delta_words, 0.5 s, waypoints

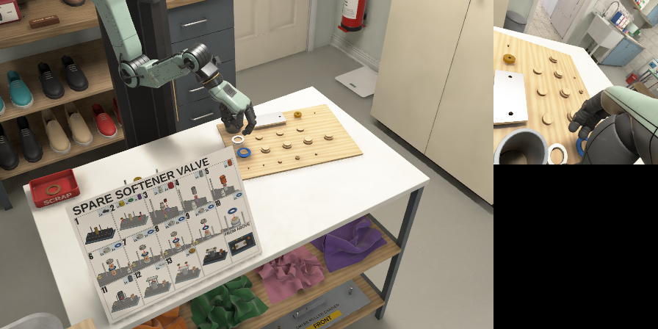R -42 965 1290, -1 100 0, 89 1 -45, 49, tips 20 22 148, 31 90 150, 8 90 150, -13 49 80. Base. Camera 1042, -1 66 75, 100 1 0

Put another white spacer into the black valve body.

R right 1 down 43 away 2 ccw 1 close 1t500500500i500500500m500499500r500500499 B500500500
